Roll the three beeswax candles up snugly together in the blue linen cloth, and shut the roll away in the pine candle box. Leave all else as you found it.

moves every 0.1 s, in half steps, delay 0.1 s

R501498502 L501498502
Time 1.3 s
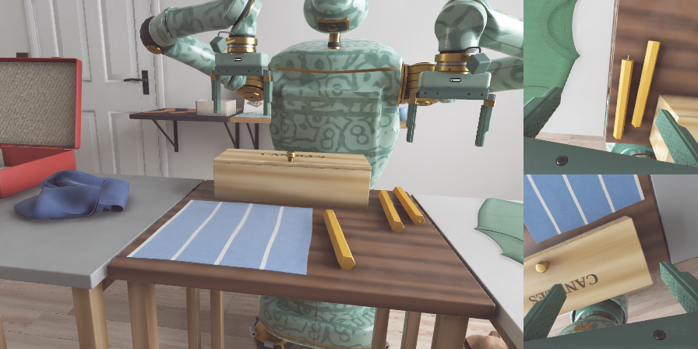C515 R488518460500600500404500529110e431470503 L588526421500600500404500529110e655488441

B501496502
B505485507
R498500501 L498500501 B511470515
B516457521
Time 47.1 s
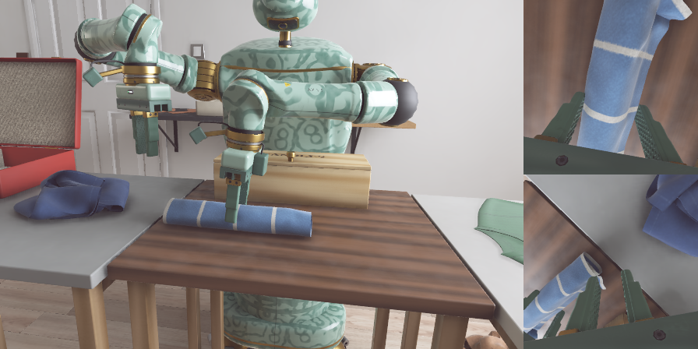C515 R445534421501600500423500564034e400478478 L489560409490599503520499598048e564507430

R502500502 L500500502
L500498500
R504498501 L500492502
R519496503502502498500 L500472502
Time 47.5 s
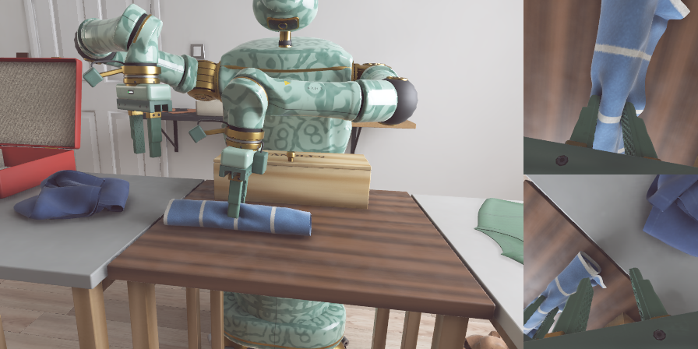C515 R445534420501600501423500564044e400478477 L489559409490599503520499598026e563507430

R537494504503506495500 L502450500
R562490503507508493500 L513438494
R578488503510508490500 L526438487
R590486502512508490500 L550446473500500500492
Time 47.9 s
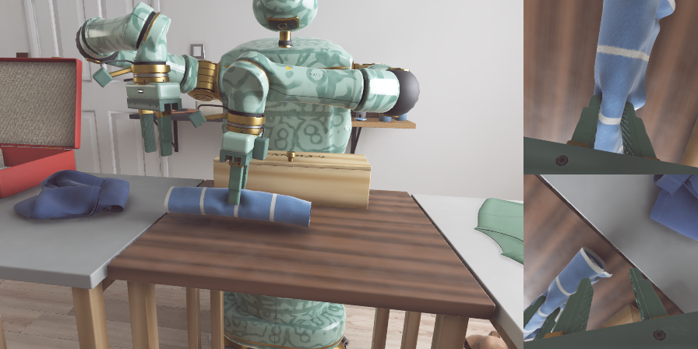C515 R452533421504600503425501567044e403478474 L490551409490599503520499598024e564502429

R596488505510510488500 L570458461500498500500
R600486505510510488500 L583466453
R598486505512510486500 L587472452500498500500
R598486503512510486500 L587472450500498500500
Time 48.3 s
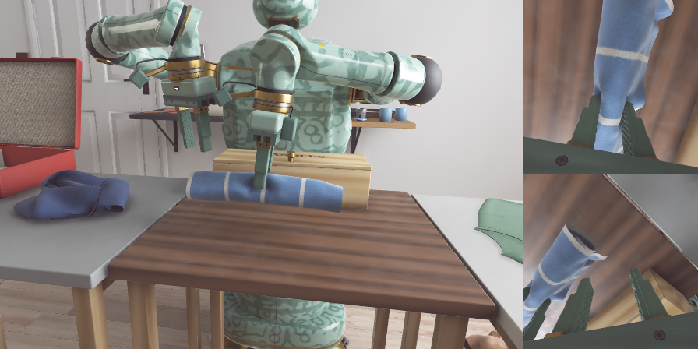C515 R472531421512599511430501571044e413479466 L503542402489599503519499598024e574497429

R598486503512510486500 L587472450500496500500
R598486505510510488500 L589472452
R592486504510510488500 L587474452500498498500
R580486504510510488500 L581474455498498498500
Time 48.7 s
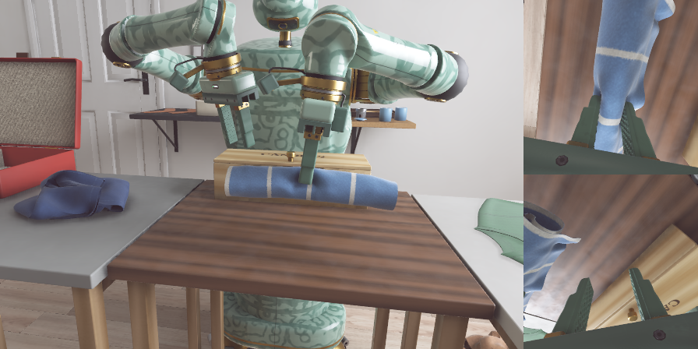C515 R492528422522596518436500577044e425481458 L522537391489599503517499599024e586495429

R563490503508508490500 L574476458
R545492502505504493500 L556482470500498500500
R531494503501502496500 L535488482
L517492491
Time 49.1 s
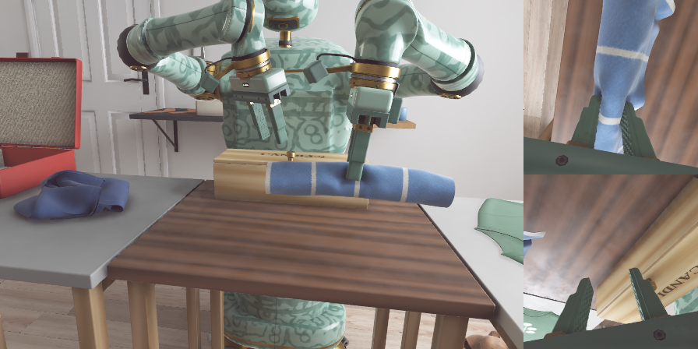C515 R507526422529593523440499580044e434483455 L537533383489599503516499599024e593493431

hold
hold
hold
hold
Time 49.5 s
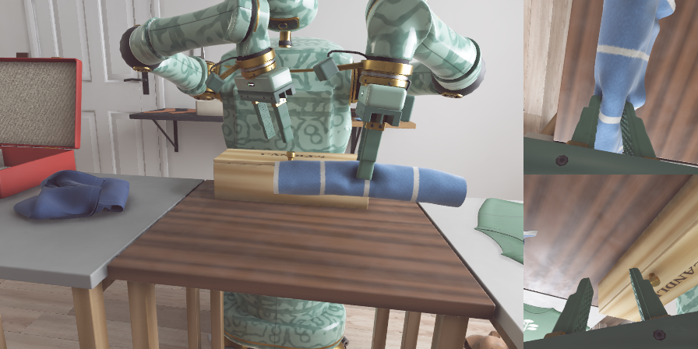C515 R508526422530593522440500580044e435483454 L539532381489599503515499599024e593493431

hold
R500498502
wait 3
B499500500
B497500500
L501496504 B495500500
B493500500
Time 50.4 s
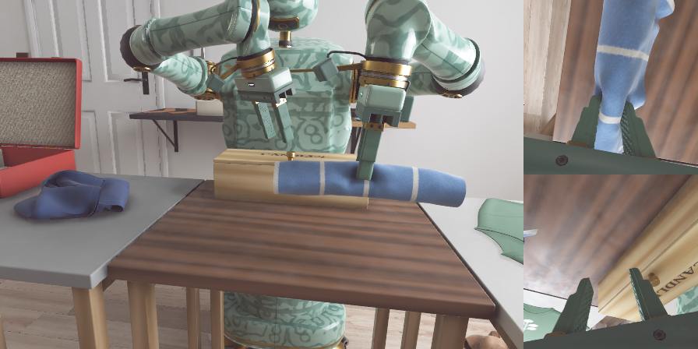C515 R508526423530593523440500580044e435483455 L539532382489599503515499599024e594493431

B492500500
B491500500
B491500500
B490500500
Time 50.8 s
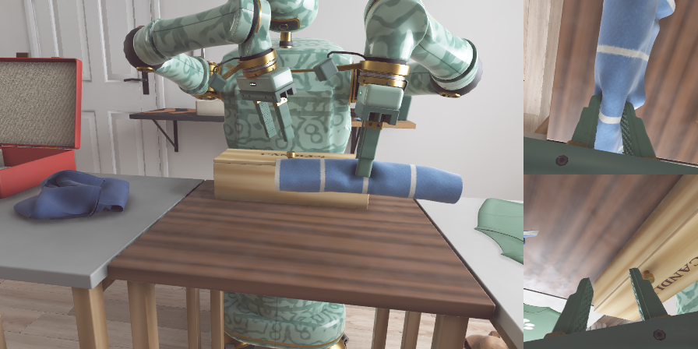C515 R509526426530593522440500580044e436483458 L540532386489599503515499599024e594493435

B489500500
B489500500
B490500500
B491500500
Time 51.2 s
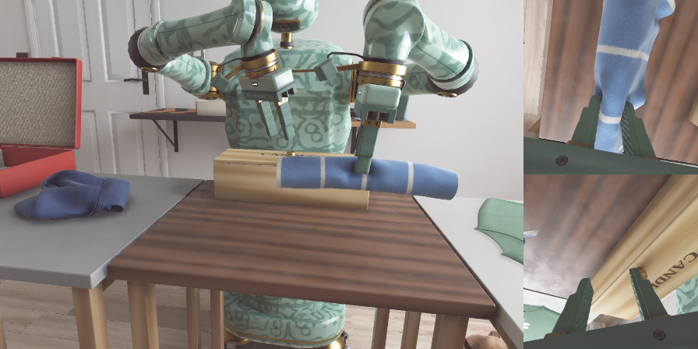C515 R510526431530593522440500580044e437483462 L541532390489599503515499599024e595493439

B491500500
B492500500
R500498502 B493500500
B495500500
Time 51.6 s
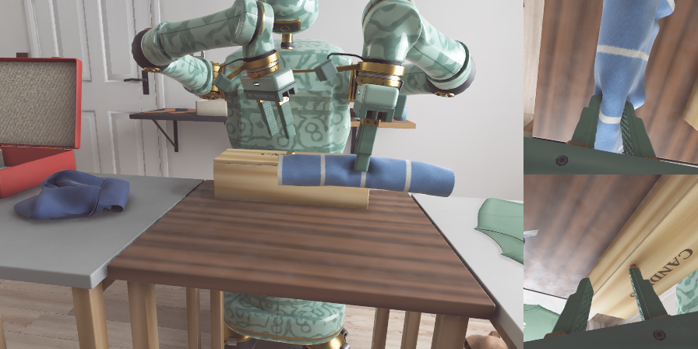C515 R510526434530593522440500580044e437483466 L541532394489599503515499599024e596493443

B496500500
hold
hold
B499500500
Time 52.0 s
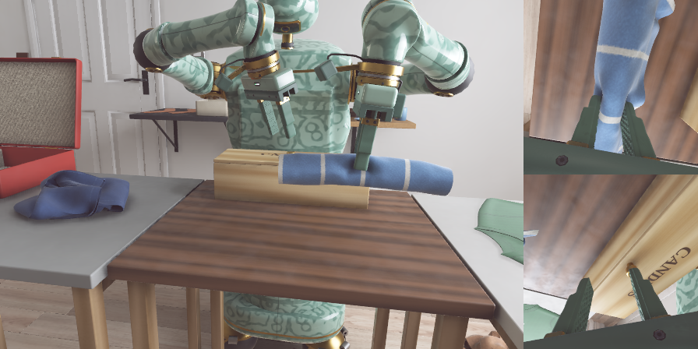C515 R511526435530593522440500580044e438483468 L541532395489599503515499599024e596493444

B496500500
B494500500
B493500500
B491500500
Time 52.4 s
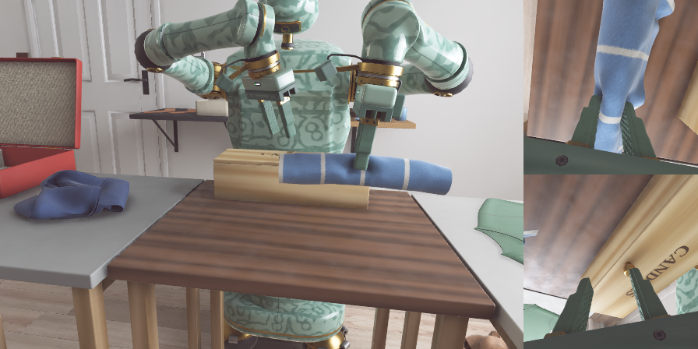C515 R511526437530593522440500580044e438483469 L542532397489599503515499599024e596493446

B490500500
B490500500
B490500500
B490500500
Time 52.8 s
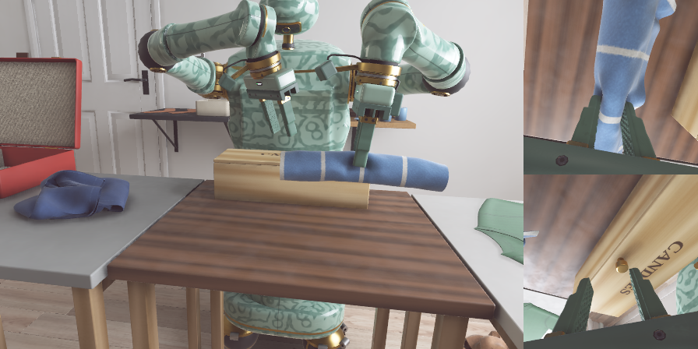C515 R512526441530593522440500580044e439483473 L542532401489599503515499599024e597493449

B490500500
B491500500
B493500499
B495500500
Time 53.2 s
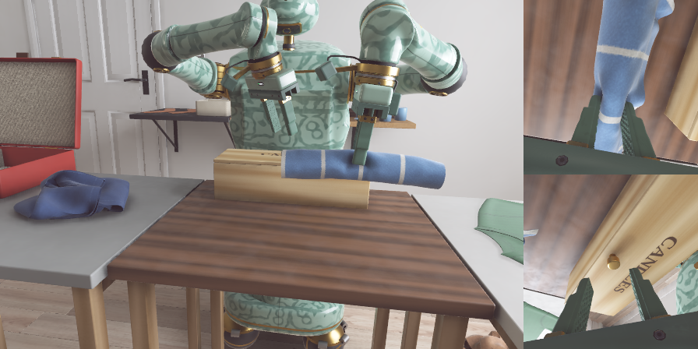C515 R512526445530593522440500580044e439483477 L543532404489599503515499599024e598493453

B496500500
hold
hold
hold
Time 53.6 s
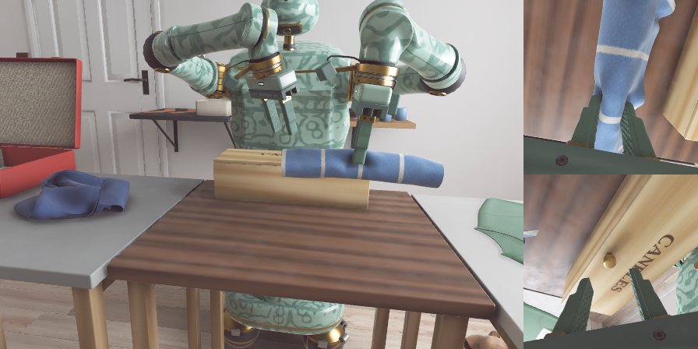C515 R513526446530593522440500580044e439483478 L543532406489599503515499599024e598493455

hold
hold
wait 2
R507516505
R514530508
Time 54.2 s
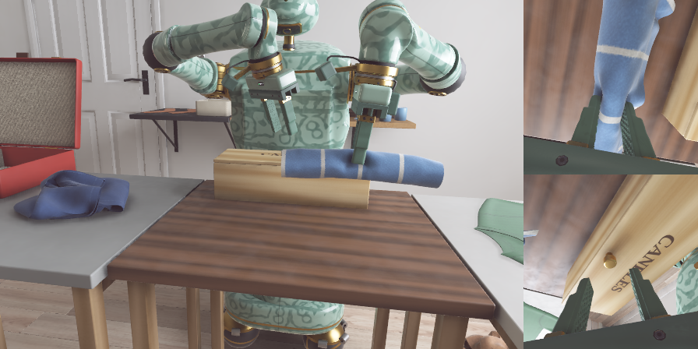C515 R512526446530593522440500580044e439483478 L543532406489599503515499599024e598493455

R516536509
R514534510
R512530510
R510526508
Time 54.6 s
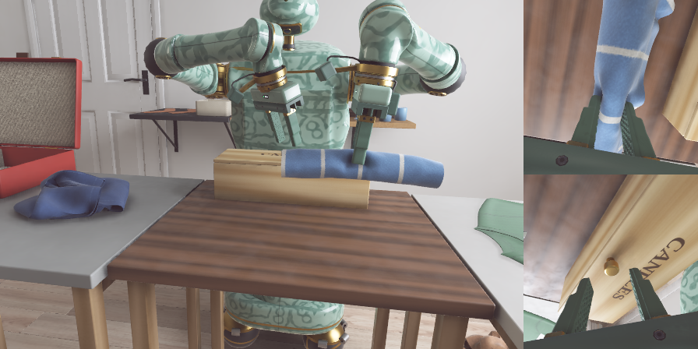C515 R515533448530593523440500580044e440487477 L543532406489599503515499599024e598493455

R510526508
R508524509
R505514505
hold
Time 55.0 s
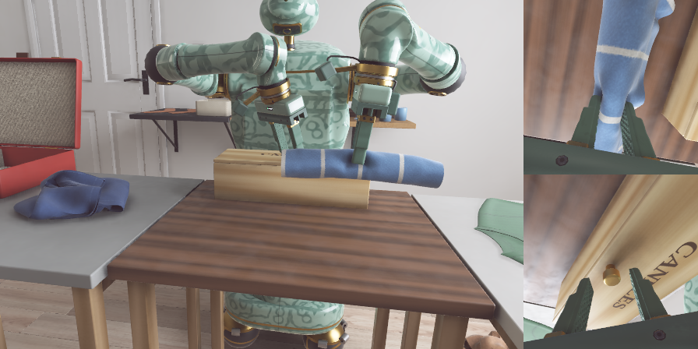C515 R517539449530593523440500580044e441490477 L543532406489599503515499599024e598493455

R500498502
hold
R500498502500502500474
R500500502
hold
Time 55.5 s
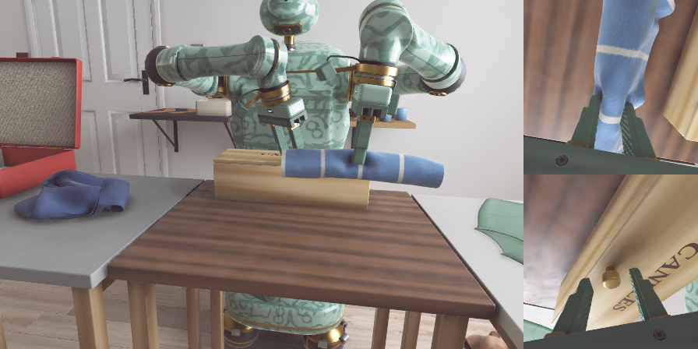C515 R518539449530593522441500581044e441491477 L543532406489599503515499599024e598493455

R500502502
R500500502498500498500
R503494504495498495500
R503484506490498492500
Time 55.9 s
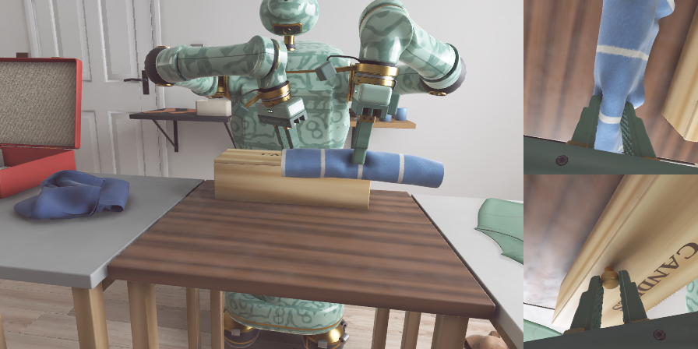C515 R518539449531593522441501581020e440491477 L543532406489599503515499599024e598493455

R504472509488498488500
R502466514485498484500
R503462518483496483500
R504460522480494481500
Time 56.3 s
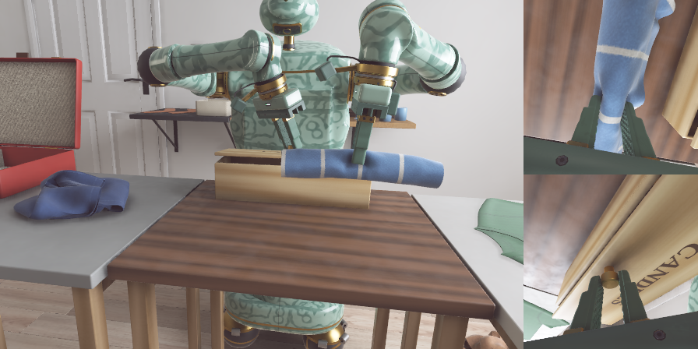C515 R518535451538591514440512579020e435491479 L543532406489599503515499599024e598493455

R505458528478492480500
R506456532478488478500
R507458537478484478500
R508460543476482478500 L499496506
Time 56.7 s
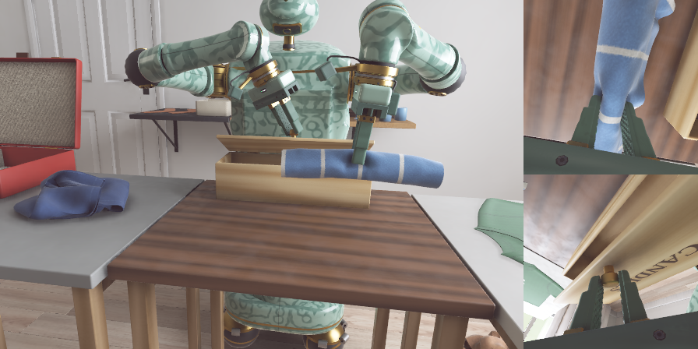C515 R519526455551586503440534572020e426492482 L543532406489599503515499599024e598493455

R509464549474478480500 L488496524502500500500
R509468553474476482500 L474494545
R510472555477474484500 L463494564504500499500
R510478557478472488500 L458494572506500499500
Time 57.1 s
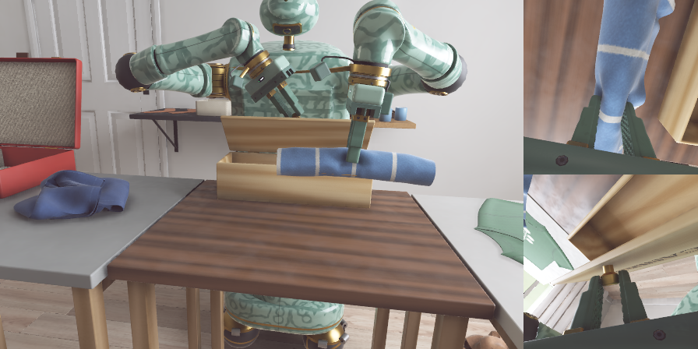C515 R521518464563577495437555554020e419495486 L540532410489599503515498599024e599492455

R510488557478472492500 L458494574506500499500
R510494557479472494500 L459494576506500499500
R509500553481472495500 L461496578
R508504547484474499500 L467496577504502499500
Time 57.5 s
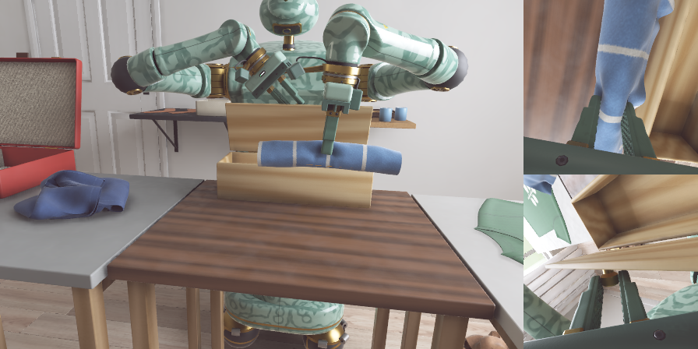C515 R522514476570571495434568531020e415497488 L531531425490599507515495599024e599490456

R509508541486476500500 L475498578506502499500
R509510537488480502500 L479498577
R507510529491484504500 L483498576504500499500
R507510525492486503500 L487498573504500499500
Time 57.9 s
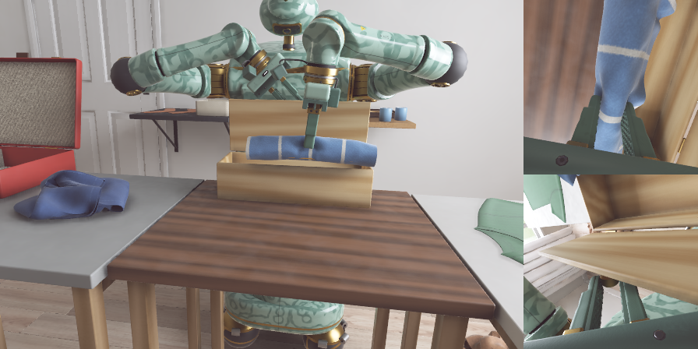C515 R523515484571570498431571512020e415497488 L525531441491599509516492598024e598488456

R504510513 L491498563504500499500
R503508506500496500500 L492498548
L495498527
L497498509502500500500
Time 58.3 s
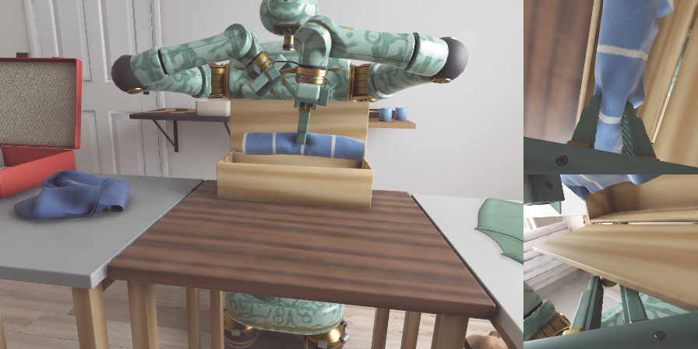C515 R524515488570571499429570504020e416496488 L523531454491599511516491598024e598486456

hold
hold
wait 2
L502498500
hold
